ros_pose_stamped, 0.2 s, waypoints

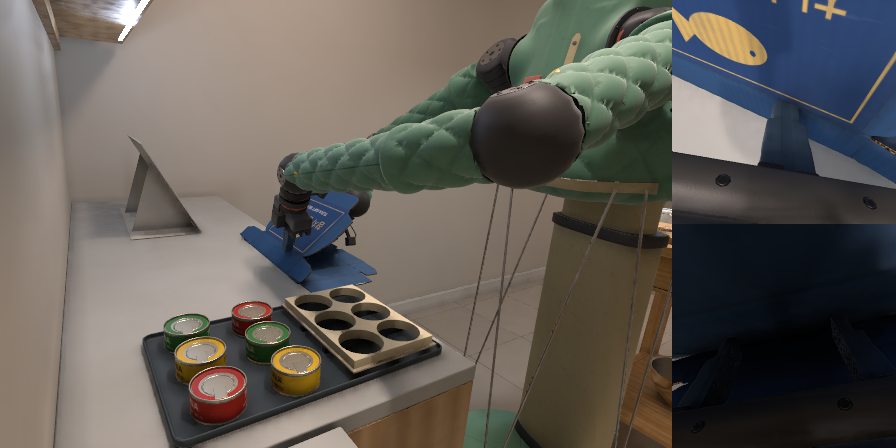R 678 -207 868, 80 21 -56, -25 97 0, 80. L 721 -136 899, 1 -42 -91, -27 87 -40, 0. Base. Camera 905 799 1204, -30 -92 -25, -95 30 5
right_pose: {position: {x: 0.6780, y: -0.2067, z: 0.8675}, orientation: {x: -0.113, y: 0.875, z: 0.060, w: 0.468}}
right_gripper: {position: 0.0800}
left_pose: {position: {x: 0.7207, y: -0.1356, z: 0.8987}, orientation: {x: 0.135, y: -0.968, z: 0.211, w: 0.025}}
left_gripper: {position: 0.0000}
base: {forward: 0.0000, left: 0.0000, turn_left: 0.000}

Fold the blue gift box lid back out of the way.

right_pose: {position: {x: 0.6770, y: -0.2073, z: 0.8571}, orientation: {x: -0.114, y: 0.881, z: 0.056, w: 0.456}}
left_pose: {position: {x: 0.7206, y: -0.1376, z: 0.8934}, orientation: {x: 0.134, y: -0.968, z: 0.212, w: 0.022}}
base: {forward: 0.0001, left: -0.0001, turn_left: -0.001}
